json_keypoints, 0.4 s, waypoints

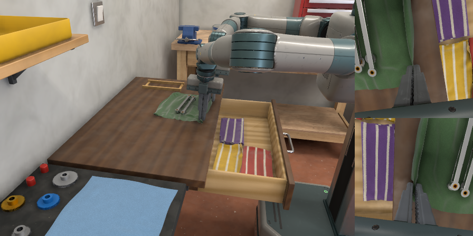R 564 -43 824, 4 8 -100, 100 -8 4, 7. L 580 158 824, 4 -7 -100, -100 5 -4, 2. Base. Camera 461 1190 1333, 19 -88 -45, -98 -21 1
{"right": {"points": [559.1, -52.5, 943.6, 551.1, -41.8, 823.6, 577.5, -43.7, 824.6]}, "left": {"points": [575.4, 166.3, 943.3, 569.2, 158.2, 823.3, 591.2, 157.0, 824.2]}, "base": [0.0, 0.0, 0.000]}

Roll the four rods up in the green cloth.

{"right": {"points": [562.9, -52.8, 947.6, 553.5, -41.8, 827.7, 580.4, -43.8, 828.5]}, "left": {"points": [578.2, 166.3, 948.2, 572.9, 158.0, 828.2, 592.8, 156.9, 829.1]}, "base": [0.0, -0.1, 0.000]}
